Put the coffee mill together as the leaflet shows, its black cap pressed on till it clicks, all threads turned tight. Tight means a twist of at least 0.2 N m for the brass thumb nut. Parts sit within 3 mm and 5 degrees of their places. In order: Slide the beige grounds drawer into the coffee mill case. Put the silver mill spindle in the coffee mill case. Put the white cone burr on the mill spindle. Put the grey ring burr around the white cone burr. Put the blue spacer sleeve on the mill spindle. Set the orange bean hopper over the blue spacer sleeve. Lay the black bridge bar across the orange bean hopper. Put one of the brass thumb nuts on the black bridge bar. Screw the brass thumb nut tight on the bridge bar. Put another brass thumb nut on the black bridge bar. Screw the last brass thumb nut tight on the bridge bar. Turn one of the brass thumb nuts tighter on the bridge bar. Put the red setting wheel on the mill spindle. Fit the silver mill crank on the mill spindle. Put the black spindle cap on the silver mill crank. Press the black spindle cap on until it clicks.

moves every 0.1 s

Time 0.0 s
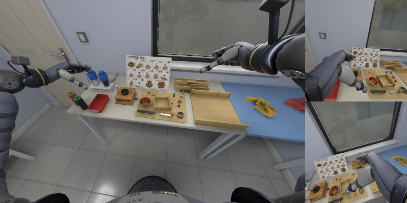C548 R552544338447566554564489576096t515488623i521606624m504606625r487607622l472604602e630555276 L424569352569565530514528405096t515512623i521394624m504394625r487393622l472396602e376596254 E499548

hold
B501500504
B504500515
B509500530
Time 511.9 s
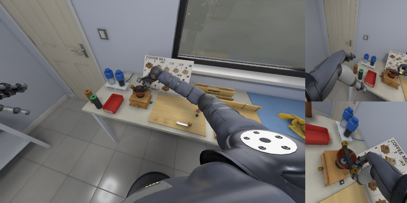C549 R490630395500600500451500587015t516532624i525561625m505563625r490540559l479539554e567594328 L383569313553565554550528418096t515512623i521394624m504394625r487393622l472396602e377595204 E476549

R500499501500504500500
R500499501500511500500
R500499500500516500500i495481492r499501499l500501499
R499499500500518500500
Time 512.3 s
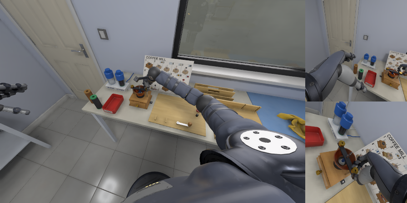C549 R490630395500600500467500594014t514532624i525561625m505562624r490541557l479540552e565595328 L383569313553565554550528418096t515512623i521394624m504394625r487393622l472396602e377595204 E476549

R499499501500519500500
R499499501500519500500t506533485i496482493m501485493r500501499l500501499
R500499501500519499500t509536482i496481492m501483492
R500499501500518499500m500482492r500501499l500501499 L500500500
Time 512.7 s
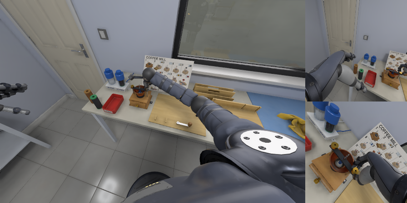C549 R489630395500600500495500600013t509533623i526559625m506563625r490542556l478541551e559596328 L383569313553565554550528418096t515512623i521394624m504394625r487393622l472396602e377595204 E476549

R500499501500514500500t512536483i495483493r500501499e489498502
R500499501500507500500t514536482m499481491
R501499501
Rt517536482m501481491
hold
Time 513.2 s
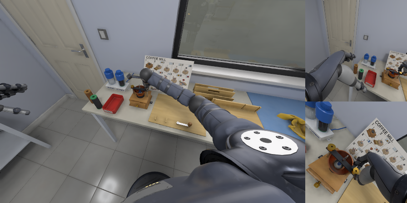C549 R489630395500600500504500600012t507533623i525558625m504563625r490543556l478542551e556596328 L383569313553565554550528418096t515512623i521394624m504394625r487393622l472396602e377595204 E476549

hold
R500500500t518536482i495483492
hold
hold
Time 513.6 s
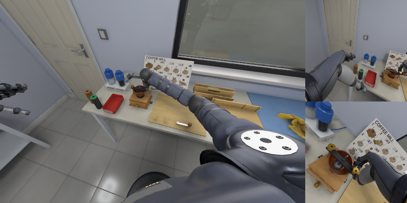C549 R489630395500600500504500600013t511533624i525560625m504563625r490543556l478542551e556596328 L383569313553565554550528418096t515512623i521394624m504394625r487393622l472396602e377595204 E476549

hold
Ri496479491m501483492
hold
Rt507530487i496483493m501486494
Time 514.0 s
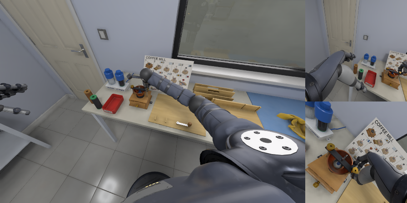C549 R490630395500600500504500600013t517532624i527559625m504561624r490543556l478542551e556596328 L383569313553565554550528418096t515512623i521394624m504394625r487393622l472396602e377595204 E476549

Rt502512496i496493497m501495498
Rt499499500i498502500m500501500
Rt499498500i499503500m500503500
Rt500498500i499504500m500504500
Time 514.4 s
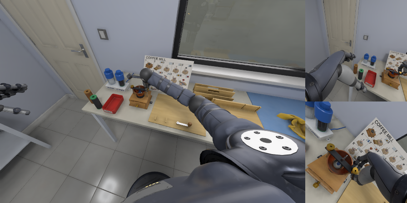C549 R489630396500600500504500600016t516530624i526561625m504562625r490543556l478542551e556596328 L383569313553565554550528418096t515512623i521394624m504394625r487393622l472396602e377595204 E476549

Rt501497500i499504500m500504500
Rt500489500i499510500m501512500r500499502l500499501
Rt500491500m501513500r500498506l501498505
Rt499494500i499507500m502508500r500499505l500498504
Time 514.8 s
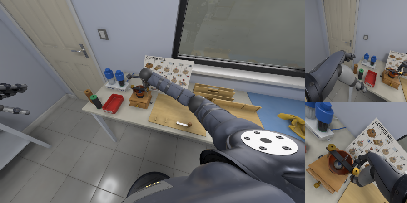C549 R489630395500600500504500600035t516522624i525571625m504574625r490542558l478541552e556596328 L383569313553565554550528418096t515512623i521394624m504394625r487393622l472396602e377595204 E476549

Rm502500500r500499507l501498504
Rl501499505
Rr500499504l501500504
Rr500500502
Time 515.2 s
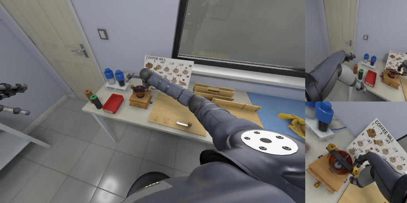C549 R489630395500600500504500600038t515520624i524573625m506574625r490540565l479539558e556596328 L383569313553565554550528418096t515512623i521394624m504394625r487393622l472396602e377595204 E476549

hold
Rr500500501
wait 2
Ri500501501m500499500
Rt499494501i498508502m499491495
Rt500482502i496520502m499479482
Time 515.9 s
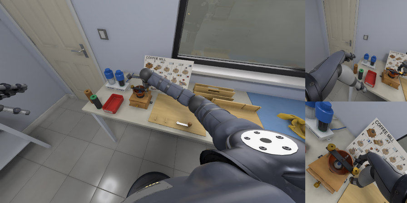C549 R489630395500600500504500600041t515517625i523578627m506568622r490540566l479539559e556596328 L383569313553565554550528418096t515512623i521394624m504394625r487393622l472396602e377595204 E476549

Rt500473500i496527499m499472463
Rt500474498i494523497m500478457
Ri494513497m500481462
Ri496505498m501495480
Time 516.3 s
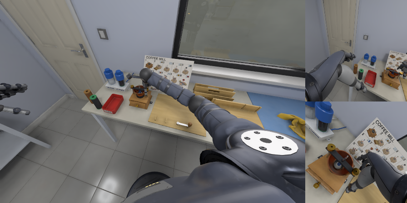C549 R489630395500600500504500600069t515490623i516604624m505544578r490540566l479539559e556596328 L383569313553565554550528418096t515512623i521394624m504394625r487393622l472396602e377595204 E476549

Rm501499494
hold
R501502502500499500500t500506501i499494501
R502500501500494500500t500516502i499489502
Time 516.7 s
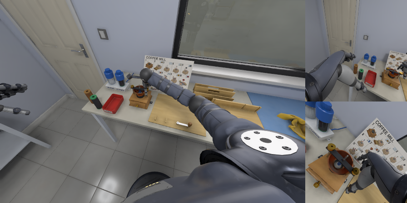C549 R489630395500600500502500600066t515491623i515602625m506543574r490540566l479539559e556596328 L383569313553565554550528418096t515512623i521394624m504394625r487393622l472396602e377595204 E476549

R502498500500487500500t500517501i500486501
R502498500500483500500t500514500i500487500
R502499500500482500500t500511500i500489500
R501500500500482500500t500515500i500488500
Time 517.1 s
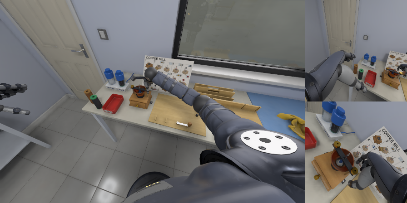C549 R490629396501600500477500597040t515509624i515586625m506543574r490540566l479539559e562596328 L383569313553565554550528418096t515512623i521394624m504394625r487393622l472396602e377595204 E476549

R501500500500482501500t500514500i500487500
R501500500500482501500i500488500
R501500500500482500500t500502500i500495500
R501500500500488500500t500501500i500496500
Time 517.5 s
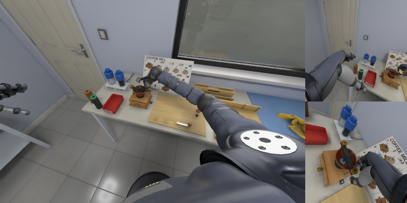C549 R490630396500600500454500589022t515521624i515574625m506543574r490540566l479539559e566594328 L383569313553565554550528418096t515512623i521394624m504394625r487393622l472396602e377595204 E476549

Ri500497500
Rt501508498i501489498m500500498r500500498l500500499
Rt500502500i500498500m500501500r499500500l500500501
R500499500t500499500i500502500r500500501
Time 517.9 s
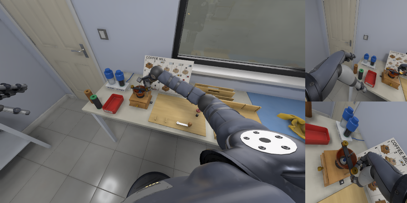C549 R490630396500600500451500587016t515525624i515568625m506543573r490540565l479539559e567594328 L383569313553565554550528418096t515512623i521394624m504394625r487393622l472396602e377595204 E476549

Rr500500501l500500501
hold
hold
R500500500
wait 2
R499500500
hold
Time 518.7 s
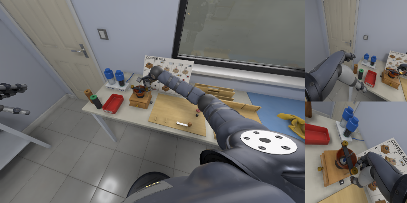C549 R490630396500600500451500587022t515521624i515572625m506544574r490540566l479539560e567594328 L383569313553565554550528418096t515512623i521394624m504394625r487393622l472396602e377595204 E476549

R500500500
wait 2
Rt500505500i500496500
hold
Ri500496500
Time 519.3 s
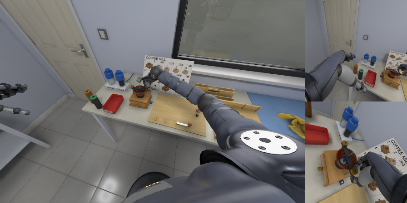C549 R490630396500600500451500587016t515525624i515569625m506544574r490540566l479539560e567594328 L383569313553565554550528418096t515512623i521394624m504394625r487393622l472396602e377595204 E476549

Rt500504500i500496500
Rt500503500i500496500
Rt500503500i500496500
Rt500503500i499500500
Rt500504500
Rt500503499i500495499
Rt502516495i503481494m500500498r500500498l500500498
Rt503527489i505470488m500500497r500500497l501500497
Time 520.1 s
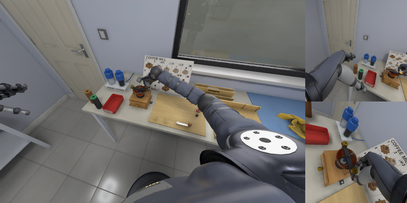C549 R490630396500600500451500587009t515530624i515565625m506544574r490540566l478539559e567594328 L383569313553565554550528418096t515512623i521394624m504394625r487393622l472396602e377595204 E476549

Rt504532486i506467484m500500497
Rt504532486i505468485m500500497r500500497l501501497
Rm500500497r500500497
Rm500500497l500500498
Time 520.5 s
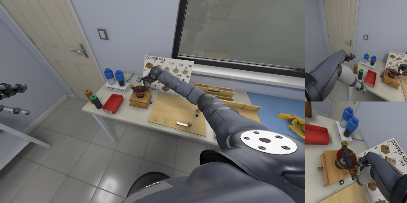C549 R490630396500600500451500587008t514531624i516564625m506544570r490540562l479540556e567594328 L383569313553565554550528418096t515512623i521394624m504394625r487393622l472396602e377595204 E476549

Rm500500497r500500497l500500498
hold
Rt506532486m500500497r500501497l500501498
hold
R500500500500503500500m500500497r500501498l500501498
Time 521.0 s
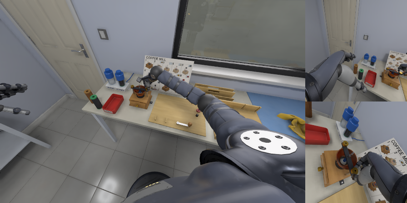C549 R490630396500600500451500587008t514531624i515564625m507544565r490541558l479541553e567594328 L383569313553565554550528418096t515512623i521394624m504394625r487393622l472396602e377595204 E476549

R500500500500510500500
R499500499500516500500
R499500499500518500500t508532486m500501498r499501499l500501499
R499500500500519500500
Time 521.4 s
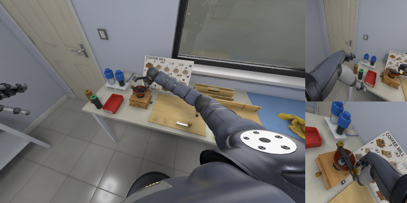C549 R489630395500600500472500596008t509531623i516564625m507545563r490542557l478542551e564595328 L383569313553565554550528418096t515512623i521394624m504394625r487393622l472396602e377595204 E476549

R499499500500519500500e487500502
R499499500500516500500t513532486r500502499
R499499500500509499500t515532486i505469486
R500499500t518532486
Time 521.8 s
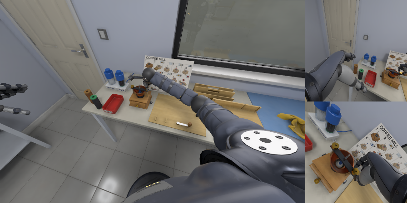C549 R489630395500600500490500600007t506531623i517563625m507545562r490543556l478542551e559596328 L383569313553565554550528418096t515512623i521394624m504394625r487393622l472396602e377595204 E476549

hold
hold
Rt519533485
hold
Rt520533484i504470486
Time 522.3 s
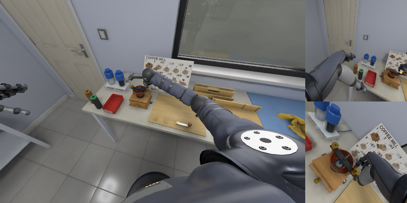C549 R489630396501600500490500599008t507531623i517563625m507545562r490543556l478542551e559596328 L383569313553565554550528418096t515512623i521394624m504394625r487393622l472396602e377595204 E476549

R499499499
hold
Rt520534484
hold
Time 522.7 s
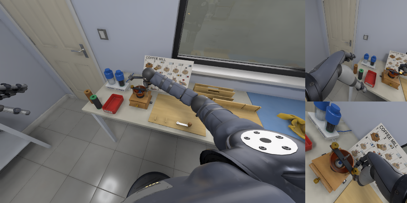C549 R489630396501600500490500599008t509531623i517563625m507545562r490543556l478542551e559596328 L383569313553565554550528418096t515512623i521394624m504394625r487393622l472396602e377595204 E476549

hold
hold
Rt519534484i504471487
hold
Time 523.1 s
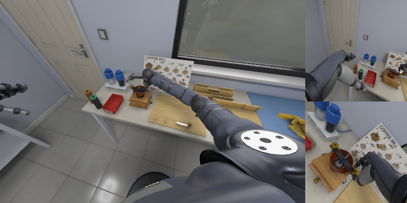C549 R489630396501600500490500599009t511530623i516563625m507545562r490543556l478542551e559596328 L383569313553565554550528418096t515512623i521394624m504394625r487393622l472396602e377595204 E476549

hold
hold
hold
hold
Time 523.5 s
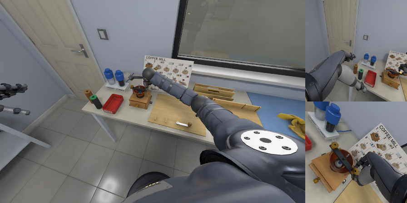C549 R489630396501600500490500599009t513530624i515563625m507545562r490543556l478542551e559596328 L383569313553565554550528418096t515512623i521394624m504394625r487393622l472396602e377595204 E476549

R499500499500500500500
hold
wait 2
Rt511522493i503482494
Rt502504499i500497499
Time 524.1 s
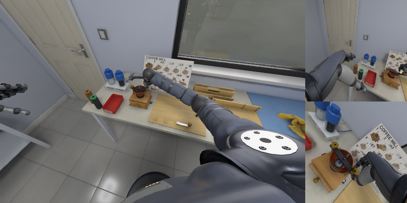C549 R489630396501600500489500599009t514530624i516564625m507545562r490543556l478542551e559596328 L383569313553565554550528418096t515512623i521394624m504394625r487393622l472396602e377595204 E476549

Rt500499500i500501500
Rt500498500i499502500
R499500500t501497500i500503500
Rt501493500i500506500m500499502r500499501l500499501
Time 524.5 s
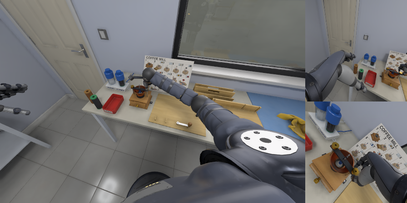C549 R489630396501600500490500599014t513527624i515567625m507545562r490543556l478542551e559596328 L383569313553565554550528418096t515512623i521394624m504394625r487393622l472396602e377595204 E476549

Rt501492500i500507500m500499506r500500503l500500503
Rt501495500i500503500r500499505l500499504
Rt501499500m500500506r500497505l501498506
Ri500499500m500500506r500498506
